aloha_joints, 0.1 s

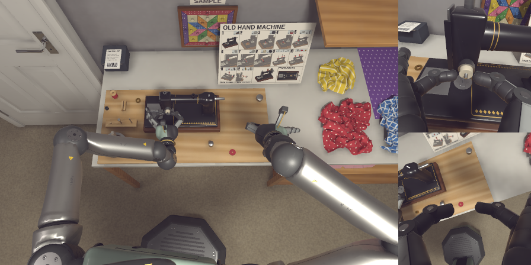R joints 139 57 -116 129 -75 -3 -101, 542 -270 377, 57 0 -82, -13 -99 -9, 28, tips 0 -24 129, 23 99 133, 0 22 131, -23 101 131. L joints 83 20 -122 101 -36 -89 -112, 661 105 145, 96 18 -22, 18 -98 -1, 22, tips 0 21 128, 23 -83 143, 0 -18 131, -23 -88 140. Torso joints 765. Base. Camera 205 -100 1199, 34 5 -94, 12 -99 -1
[1.451, 0.342, -2.125, 1.756, -0.629, -1.562, -1.954, 0.17, 0.000, 0.021, 0.128, 0.023, -0.083, 0.143, 0.000, -0.018, 0.131, -0.023, -0.088, 0.140, 2.427, 0.996, -2.026, 2.245, -1.301, -0.045, -1.769, 0.22, 0.000, -0.024, 0.129, 0.023, 0.099, 0.133, 0.000, 0.022, 0.131, -0.023, 0.101, 0.131, 0.765, 0.000, 0.000, 0.000]

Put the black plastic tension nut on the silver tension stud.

[1.450, 0.342, -2.126, 1.757, -0.628, -1.564, -1.953, 0.18, 0.000, 0.021, 0.129, 0.023, -0.096, 0.135, 0.000, -0.019, 0.131, -0.023, -0.098, 0.133, 2.427, 0.996, -2.026, 2.245, -1.302, -0.045, -1.768, 0.22, 0.000, -0.024, 0.129, 0.023, 0.103, 0.129, 0.000, 0.021, 0.131, -0.023, 0.103, 0.129, 0.765, 0.000, 0.000, 0.000]
